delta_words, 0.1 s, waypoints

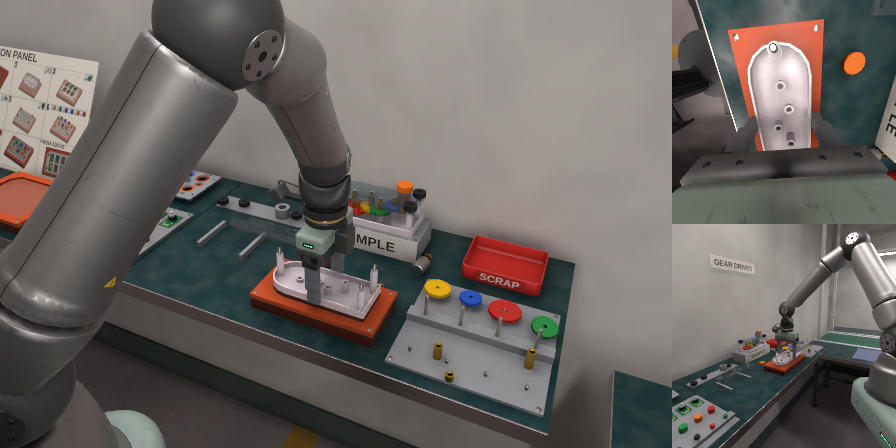R -16 550 691, 0 100 0, 43 0 90, 75. Base. Camera 601, 0 54 84, 100 0 0

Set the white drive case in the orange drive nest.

R down 12 close 10 B500500500
